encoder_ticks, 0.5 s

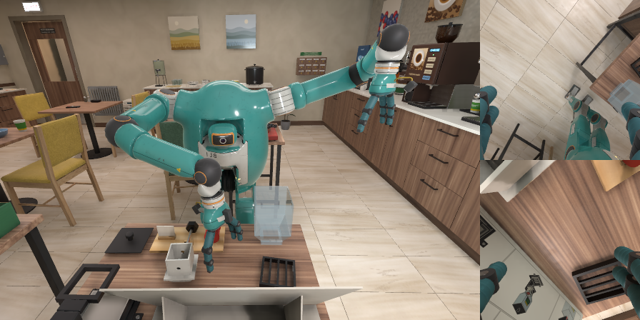R joints 94 29 -84 78 88 -68 -81, 511 29 112, 9 14 -99, -87 50 0, 114, tips 0 -66 146, 12 65 147, -12 64 147. L joints 107 120 -73 108 -66 109 -39, 283 494 404, 0 0 -100, 58 -82 0, 126, tips 0 75 145, 12 -74 147, -12 -74 147. Torso joints 476. Base. Camera 999 91 601, -91 -3 -41, -2 100 -2
3119,2377,1088,2940,3051,1274,1126,114,0,-66,146,12,65,147,-12,64,147,3265,3413,1212,3279,1294,3289,1603,126,0,75,145,12,-74,147,-12,-74,147,476,0,0,2048

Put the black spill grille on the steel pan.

3113,2165,1097,2709,3065,1281,887,114,0,-66,146,12,65,147,-12,65,146,3266,3414,1214,3280,1295,3290,1604,126,0,75,145,12,-74,147,-12,-74,147,475,0,0,2048
